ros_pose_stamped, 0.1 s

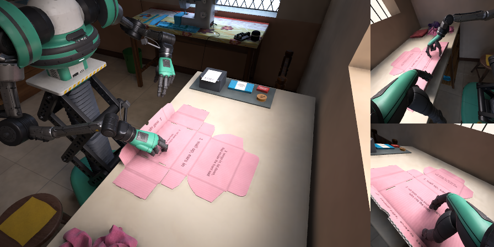R 439 -100 19, -5 34 -94, 97 24 4, 55, tips 16 12 125, 24 79 125, 7 84 125, -10 40 66, -21 39 59. L 320 164 116, -26 -18 -95, -65 76 4, 96, tips 15 12 123, 23 -106 124, 6 -106 125, -10 -40 66, -21 -39 60. Base. Camera 805 -620 697, -30 69 -66, 92 40 0
right_pose: {position: {x: 0.4387, y: -0.1002, z: 0.0192}, orientation: {x: -0.602, y: -0.779, z: -0.122, w: 0.126}}
right_gripper: {position: 0.0550}
right_thumb: {thumb_x: 0.0156, thumb_y: 0.0116, thumb_z: 0.1247}
right_index: {index_x: 0.0235, index_y: 0.0791, index_z: 0.1252}
right_middle: {middle_x: 0.0073, middle_y: 0.0840, middle_z: 0.1252}
right_ring: {ring_x: -0.0100, ring_y: 0.0400, ring_z: 0.0657}
right_little: {little_x: -0.0213, little_y: 0.0388, little_z: 0.0594}
left_pose: {position: {x: 0.3201, y: 0.1637, z: 0.1160}, orientation: {x: 0.346, y: -0.925, z: 0.038, w: 0.154}}
left_gripper: {position: 0.0960}
left_thumb: {thumb_x: 0.0148, thumb_y: 0.0121, thumb_z: 0.1227}
left_index: {index_x: 0.0234, index_y: -0.1059, index_z: 0.1240}
left_middle: {middle_x: 0.0063, middle_y: -0.1063, middle_z: 0.1254}
left_ring: {ring_x: -0.0095, ring_y: -0.0402, ring_z: 0.0663}
left_little: {little_x: -0.0212, little_y: -0.0391, little_z: 0.0598}
base: {forward: 0.0000, left: 0.0000, turn_left: 0.000}

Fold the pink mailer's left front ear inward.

right_pose: {position: {x: 0.4346, y: -0.0987, z: -0.0024}, orientation: {x: -0.605, y: -0.777, z: -0.115, w: 0.133}}
right_gripper: {position: 0.0292}
right_thumb: {thumb_x: 0.0144, thumb_y: 0.0292, thumb_z: 0.1230}
right_index: {index_x: 0.0236, index_y: 0.0793, index_z: 0.1252}
right_middle: {middle_x: 0.0053, middle_y: 0.0678, middle_z: 0.1242}
right_ring: {ring_x: -0.0101, ring_y: 0.0400, ring_z: 0.0658}
right_little: {little_x: -0.0209, little_y: 0.0389, little_z: 0.0595}
left_pose: {position: {x: 0.3240, y: 0.1633, z: 0.1147}, orientation: {x: 0.346, y: -0.925, z: 0.037, w: 0.155}}
left_gripper: {position: 0.0955}
left_thumb: {thumb_x: 0.0143, thumb_y: 0.0125, thumb_z: 0.1229}
left_index: {index_x: 0.0234, index_y: -0.1063, index_z: 0.1248}
left_middle: {middle_x: 0.0062, middle_y: -0.1066, middle_z: 0.1255}
left_ring: {ring_x: -0.0096, ring_y: -0.0406, ring_z: 0.0654}
left_little: {little_x: -0.0210, little_y: -0.0391, little_z: 0.0598}
base: {forward: -0.0001, left: 0.0000, turn_left: 0.000}
